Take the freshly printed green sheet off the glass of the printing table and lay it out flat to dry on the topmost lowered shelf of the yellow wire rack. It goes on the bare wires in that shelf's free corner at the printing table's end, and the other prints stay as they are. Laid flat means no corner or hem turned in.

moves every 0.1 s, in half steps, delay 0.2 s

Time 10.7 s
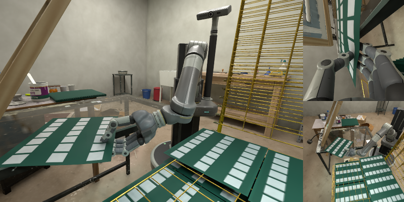C514 R464565369409538484537593507000t500489674i530511678m500512677r470511679e558485457

R524440490501470498500
R528428487502464497500
R528426487501462496500
R527428489499464497500
R528428487501464498500
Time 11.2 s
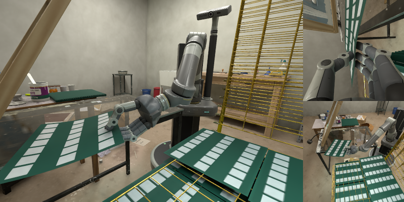C514 R471549365417539460535592518000t500489674i530511678m500512677r470511679e559470471

R528426487502462497500
R526426486502462497500
R526428486501462498500
R526430484501462498500
R525434485501464498500
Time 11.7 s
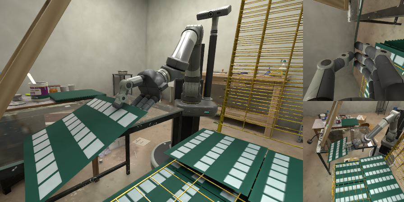C514 R479529361437541434528591530000t500489674i530511678m500512677r470511679e559459488

R523444487499464497500
R526454484498464499500e502492518
R526462484497464498500
R531472480494462498500
R528484483494462498500
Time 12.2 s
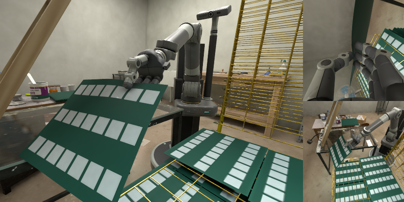C514 R488515356464542417517591538000t500489674i530511678m500512677r470511679e559456496

R531496480494462498500
R532508478491464499500
R532516478489464498500
R532522478489464498500
R535524478487464498500
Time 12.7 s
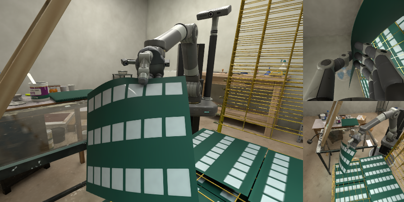C514 R497514351495536407505593535000t500489674i530511679m500512677r470511679e551458494

R532526478487464498500
R532526478489462498500
R533524476489462498500
R533526476489464498500
R533528476489464498500
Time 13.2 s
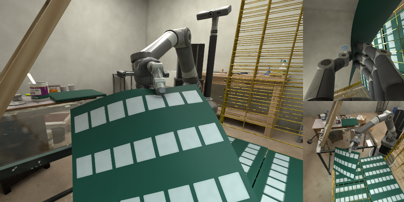C514 R508520344529526408496597526000t500489674i530511679m500512677r470511679e539467485

R531538480493464500500
R526556484496466502500
R517572490499470504500
R506582499506476506500
R494584508510484510500
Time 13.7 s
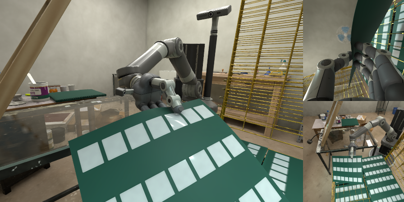C514 R516533340556522421487597518000t500489674i530511679m500512677r470511679e527484473

R489584512512490511500
R488582514514494512500
R485584514514494512500
R485582514513494513500
R483584515513496513500
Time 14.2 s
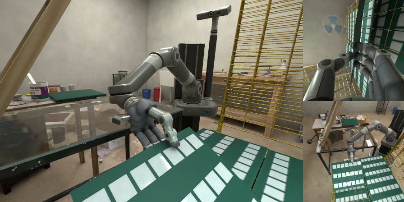C514 R513557343562537430475593528000t500489674i530511679m500512677r470511679e523494466

R488574514514496512500
R490558510512496508500e497522491
R494538506507498507500e493514496
R495518504e498504499
hold
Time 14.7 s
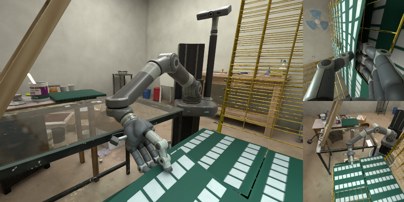C514 R510576346560550437466587536000t500489674i530511679m500512677r470511679e522501463

hold
hold
hold
hold
R502496497510500510500t500488502i500509500m500508502r500508500
R505490496523500520500t500477502i500518499m500519502r500515500
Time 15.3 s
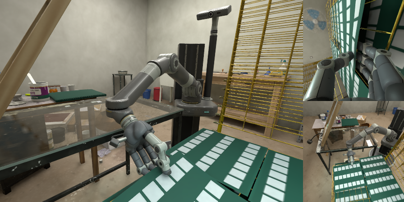C514 R510576347560550437465587536000t500489674i530511679m500512677r470511679e522501462

R510480492526500525500t500467501i500525499m500525501r500518500
R508478491528500526500t500472500i500526500m500523500r500522500
R508480491527500528500t500472499i500522501m500526500r500526500
R508484491525500527500t500476499i500525500m500525500r500523500
R507486493523500523500t500483500r500522500
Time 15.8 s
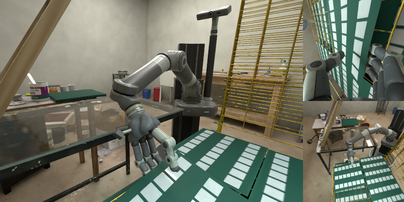C514 R511573345546575452448566554060t500456676i530541678m500539678r470536679e534497457

R503494495521500519500r500514499
R495500504518500517500
R487504515513500513500
R480504523509500511500
R479504524507500507500r500501500
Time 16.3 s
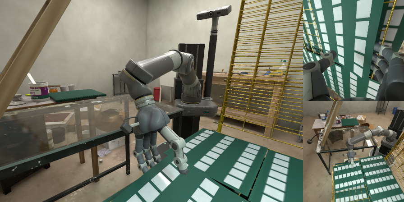C514 R510571346531589467439545565095t500440676i530558678m500558678r470558678e540500452

R476500525
R473490525
R476462525
R480436523
R483420518
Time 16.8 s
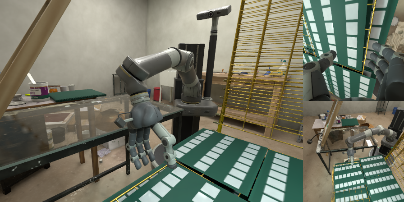C514 R504568353528591470437541566095t500440676i530558678m500558678r470558678e539496455

R487422513
R494438508
R496458507
R496482502
R499496502
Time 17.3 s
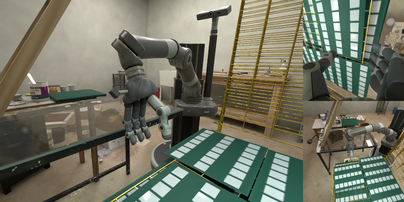C514 R501550356528591470437541566095t500440676i530558678m500558678r470558678e537493458

hold
hold
hold
hold
hold
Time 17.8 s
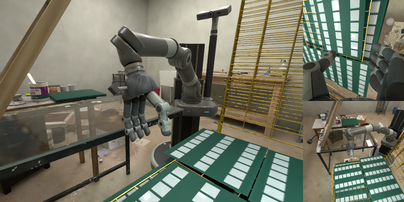C514 R500550357528591470437541566095t500440676i530558678m500558678r470558678e537493458

hold
hold
hold
hold
hold
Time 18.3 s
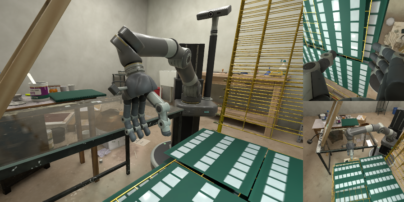C514 R500550357528591470437541566095t500440676i530558678m500558678r470558678e537493458

done
